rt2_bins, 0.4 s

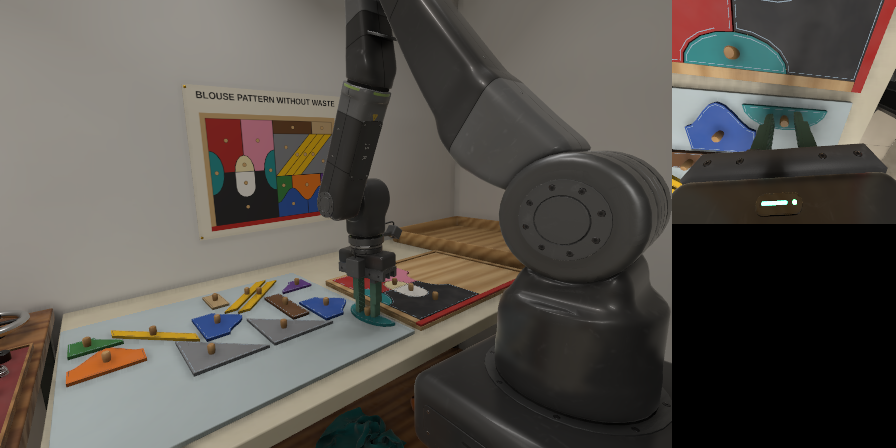R 436 -19 829, 0 0 -100, -97 -23 0, 28. Base. Camera -90 387 1128, 83 -53 -18, -55 -84 -4

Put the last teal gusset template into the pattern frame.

0 128 128 128 128 128 128 255 128 128 128
